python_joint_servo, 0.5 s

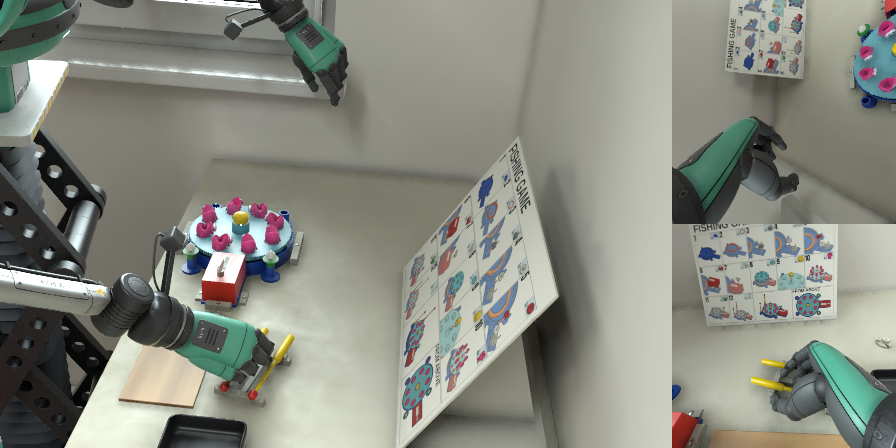R joints -21 53 -30 104 -36 -16 136, 345 -224 806, 28 60 -75, 90 -43 -1, 17, tips 15 24 124, 15 68 126, 7 44 74, -10 40 66, -21 39 59. L joints 18 51 -26 114 43 -66 -27, 481 259 996, 27 38 -88, -60 79 15, 25, tips 15 -19 124, 15 -74 126, 6 -44 74, -10 -40 66, -22 -39 60. Torso joints 398. Base. Camera 341 -1136 1549, 11 85 -51, 99 -9 5
right.servo_j([-0.371, 0.928, -0.525, 1.819, -0.632, -0.285, 2.375])
right.gripper.move(0.017)
right.move_thumb(0.015, 0.024, 0.124)
right.move_index(0.015, 0.068, 0.126)
right.move_middle(0.007, 0.044, 0.074)
right.move_ring(-0.010, 0.040, 0.066)
right.move_little(-0.021, 0.039, 0.059)
left.servo_j([0.316, 0.897, -0.452, 1.982, 0.743, -1.145, -0.472])
left.gripper.move(0.025)
left.move_thumb(0.015, -0.019, 0.124)
left.move_index(0.015, -0.074, 0.126)
left.move_middle(0.006, -0.044, 0.074)
left.move_ring(-0.010, -0.040, 0.066)
left.move_little(-0.022, -0.039, 0.060)
torso.move(0.398)
base.move(0.000, 0.000, 0.000)

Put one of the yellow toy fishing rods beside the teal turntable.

right.servo_j([-0.370, 0.904, -0.520, 1.795, -0.647, -0.270, 2.371])
right.gripper.move(0.004)
right.move_thumb(0.015, 0.032, 0.124)
right.move_index(0.016, 0.057, 0.126)
right.move_middle(0.007, 0.044, 0.075)
right.move_little(-0.021, 0.039, 0.060)
left.move_little(-0.021, -0.039, 0.060)
